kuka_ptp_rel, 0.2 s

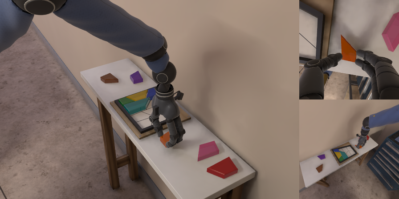R joints 14 130 -54 112 -45 22 -142, 320 -853 35, -2 -3 -100, -51 -86 3, 38, tips 0 -31 176, 15 30 178, -15 29 178. Torso joints 600. Base. Camera -515 -1110 820, 76 29 -58, 33 -94 -3

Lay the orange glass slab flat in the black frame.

PTP_REL {A1 1.25, A2 0.82, A3 0.23, A4 -0.21, A5 -0.97, A6 1.64, A7 4.22}
GRIP(22.5)
SET_thumb({thumb_x 0.0, thumb_y -1.0, thumb_z 0.0})
